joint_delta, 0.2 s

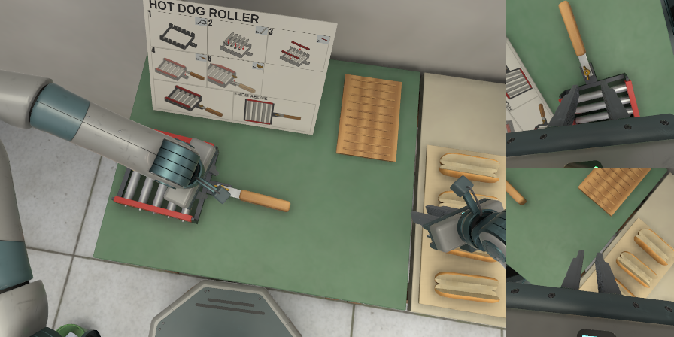R joints 97 92 -90 136 -91 75 15, 432 -416 1000, 30 17 -94, 50 -87 0, 24. L joints 104 26 -107 132 -98 71 -2, 455 52 951, 15 -9 -98, -93 31 -17, 46. Torso joints 696. Base. Camera 208 -88 1911, 29 4 -96, 13 -99 -1

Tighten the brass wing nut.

L527539515576458523628500 B500500500
